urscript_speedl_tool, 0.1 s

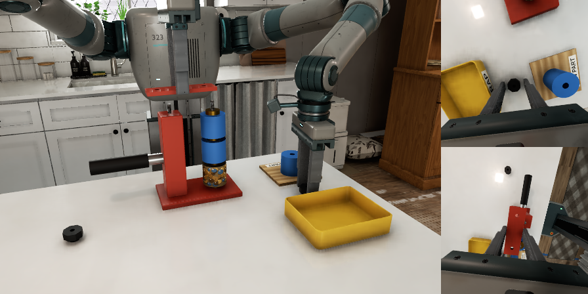R -84 126 685, 0 100 1, -30 -1 95, 44. L 191 371 706, 0 100 0, -14 0 99, 51. Base. Camera 388, -1 35 94, 100 2 0

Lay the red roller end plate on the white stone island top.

speedl(in_tool([0.141, -0.177, 0.048, 0.00, 0.00, 0.00]), a=5) # right
rq_move(188) # right
speedl(in_tool([0.002, -0.007, -0.086, 0.00, 0.00, 0.00]), a=5) # left
rq_move(152) # left
set_base([0.000, 0.000, 0.00])
